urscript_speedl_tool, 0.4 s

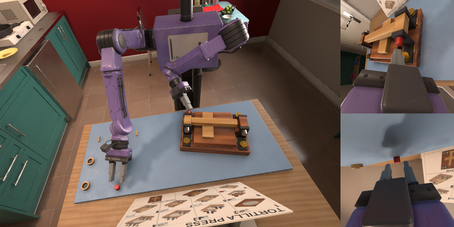R -276 662 238, -11 58 -81, 99 0 -14, 36. L 39 605 552, 40 50 -77, -70 71 9, 0. Base. Camera 709, -7 76 65, 100 9 0

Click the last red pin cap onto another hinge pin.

speedl(in_tool([0.000, 0.000, 0.057, 0.00, 0.00, 0.00]), a=5) # right
rq_move(157) # right
speedl(in_tool([0.000, 0.000, 0.000, 0.00, 0.00, 0.00]), a=5) # left
rq_move(255) # left
set_base([0.000, 0.000, 0.000])
